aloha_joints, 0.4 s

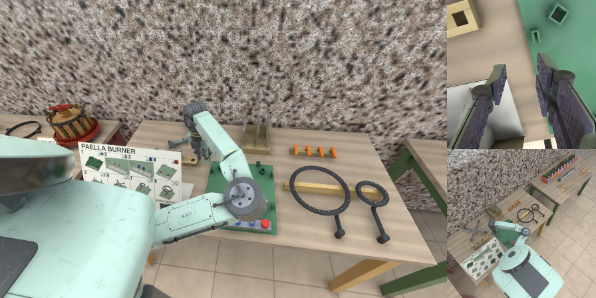R joints 80 106 -77 116 -70 95 53, 618 -134 131, 0 -1 -100, -24 -97 1, 34. Torso joints 612. Base. Camera 62 -330 785, 68 13 -72, 15 -99 -3
[1.396, 1.853, -1.341, 2.031, -1.219, 1.650, 0.918, 0.28, 0.612, 0.000, 0.000, 0.000]

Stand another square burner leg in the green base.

[1.126, 1.878, -1.388, 1.936, -1.223, 1.625, 0.923, 0.28, 0.612, 0.000, 0.000, 0.000]
